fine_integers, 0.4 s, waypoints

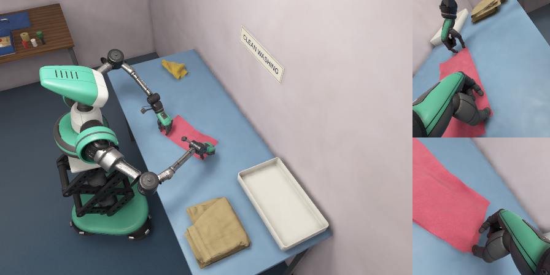R 607 -262 817, -1 0 -100, 88 47 -1, 17, tips 15 24 125, 15 69 125, 6 44 74, -10 40 66, -22 40 59. L 444 4 818, -12 -6 -99, -43 90 0, 17, tips 15 -24 124, 15 -69 125, 6 -43 74, -10 -41 66, -21 -39 59. Base. Camera 124 -1248 2320, 28 57 -77, 91 -42 2
60723,-26247,81660,-16081,-26915,126,1710,1501,2433,12451,1534,6924,12542,601,4361,7427,-972,3990,6594,-2178,3957,5905,44425,373,81752,6686,-29312,417,1695,1496,-2397,12411,1508,-6870,12538,629,-4315,7405,-993,-4065,6593,-2129,-3931,5940,0,0,0

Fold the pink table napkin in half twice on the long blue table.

60764,-26219,80960,-16081,-26913,129,1742,1503,2437,12452,1469,6964,12559,591,4339,7350,-976,3990,6599,-2123,3986,5835,44321,386,80954,6802,-29163,438,1736,1504,-2319,12396,1435,-6988,12495,622,-4309,7409,-996,-4069,6609,-2049,-3942,5910,-2,39,2
